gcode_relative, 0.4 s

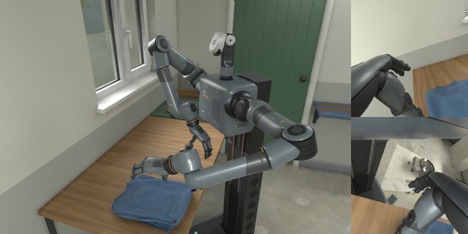R 193 9 228, 10 -18 -98, -47 86 -21, 96, tips 17 -13 122, 29 106 123, 6 107 125, -18 107 121. L 518 215 311, 8 -45 -89, -82 48 -32, 96, tips 17 13 122, 29 -106 123, 6 -107 125, -18 -107 121. Base. Camera 709 962 895, -34 -85 -41, -92 39 -3

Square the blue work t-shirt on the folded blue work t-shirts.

T2 G91 G1 X76.8 Y16.4 Z9.9 A-16.7 B3.5 C15.3 S96.0
